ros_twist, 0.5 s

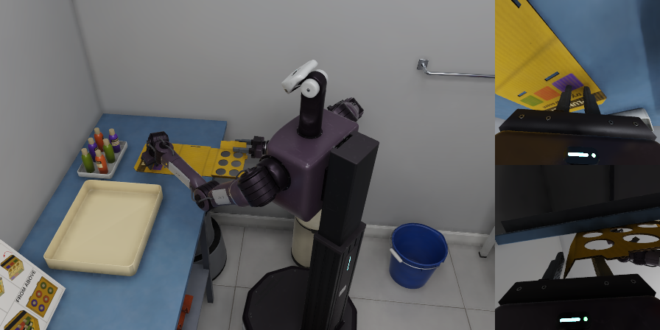R 548 -190 828, 83 55 0, -55 83 8, 52. L 739 140 818, 42 -5 -91, 11 99 0, 22. Base. Camera -544 962 2109, 50 -56 -66, -75 -66 -1

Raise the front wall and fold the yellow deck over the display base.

right_twist: {linear: {x: -0.060, y: -0.040, z: -0.003}, angular: {x: -0.01, y: -0.01, z: 0.01}}
right_gripper: {position: 0.052}
left_twist: {linear: {x: 0.000, y: 0.000, z: 0.000}, angular: {x: 0.00, y: 0.00, z: 0.00}}
left_gripper: {position: 0.022}
cmd_vel: {linear: {x: 0.000, y: 0.000}, angular: {z: 0.000}}
